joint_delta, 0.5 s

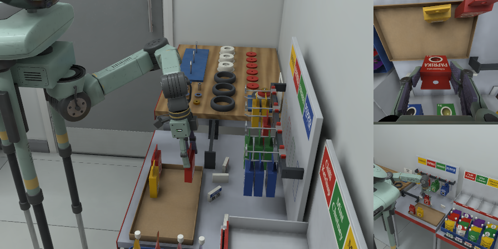R joints -46 104 75 121 80 93 105, 642 -120 169, 16 -1 -99, 4 100 -1, 63. Torso joints 613. Base. Camera 767 -1146 918, -11 85 -52, 99 12 0

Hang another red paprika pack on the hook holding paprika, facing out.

R432495484369507530677496 B500500500
